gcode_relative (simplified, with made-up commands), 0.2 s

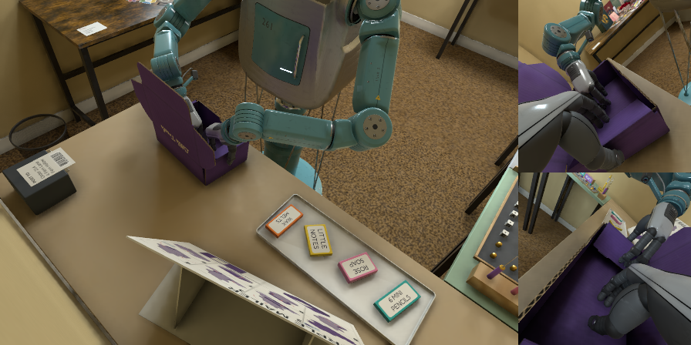R 437 -51 17, 0 0 -100, 24 97 0, 27, tips 16 24 124, 21 66 125, 4 66 125. L 451 83 63, 0 0 -100, -3 100 0, 51, tips 15 -14 124, 21 -79 126, 4 -80 126. Base. Camera 924 574 790, -52 -39 -76, -66 74 8

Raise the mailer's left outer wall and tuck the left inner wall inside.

T1 G91 G1 X0.0 Y0.0 Z0.0 A0.0 B0.0 C0.0 S11.6
T2 G91 G1 X0.3 Y1.6 Z-1.3 A0.0 B0.0 C0.0 S44.0
T2 M100 (thumb) -0.2 -4.4 0.0
T2 M100 (index) -0.1 5.7 0.6
